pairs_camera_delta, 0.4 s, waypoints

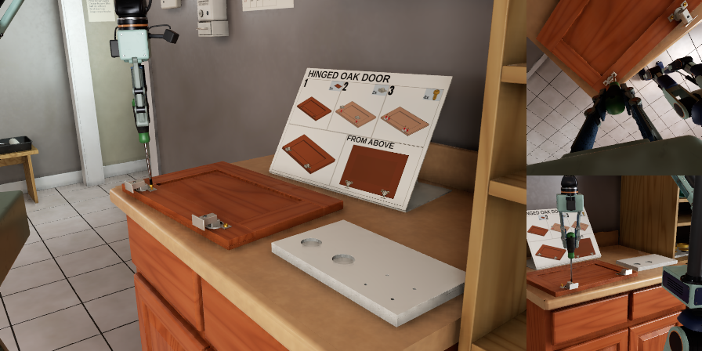R -269 -135 1097, 4 96 27, 16 26 -95, 31. Base. Camera 378, -3 -96 -29

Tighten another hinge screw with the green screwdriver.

position x=+0 y=+1 z=+2 rotation rx=+2.0 ry=+50.7 rz=+14.4 grip=-8 | base forward=+0 left=+0 turn_left=+0.0
